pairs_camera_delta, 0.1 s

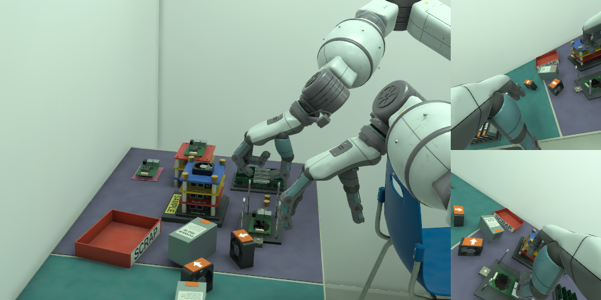R 83 64 1393, -12 92 36, -99 -16 7, 21, tips 24 29 133, 25 86 135, 9 54 92. L 187 127 1128, -5 93 36, 99 0 16, 119, tips 22 14 152, 30 -130 154, 6 -130 154. Camera 695, 5 -93 -36

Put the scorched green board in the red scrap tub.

R: position x=+4 y=+28 z=+1 rotation rx=-0.1 ry=+0.1 rz=-0.2 grip=+1 thumb thumb_x=+0 thumb_y=+0 thumb_z=+0 index index_x=+0 index_y=+1 index_z=+0 middle middle_x=+0 middle_y=+0 middle_z=+0 | L: position x=+0 y=+0 z=+0
